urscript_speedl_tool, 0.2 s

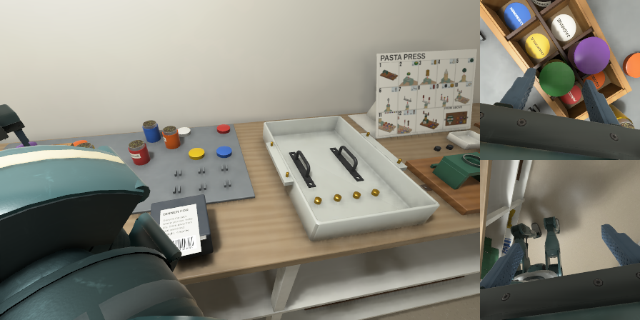R 453 55 -24, 0 100 0, 71 0 -70, 110. L -614 348 463, -22 96 16, 57 -1 82, 66. Base. Head 45 39. Camera 456, 0 63 78, 100 0 0

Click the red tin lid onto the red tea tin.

speedl(in_tool([0.000, 0.000, 0.000, 0.00, 0.00, 0.00]), a=5) # right
rq_move(0) # right
speedl(in_tool([-0.060, 0.128, -0.031, -0.08, 0.04, 0.37]), a=5) # left
rq_move(102) # left
set_base([0.000, 0.000, 0.00])
set_head([0.00, 0.00])
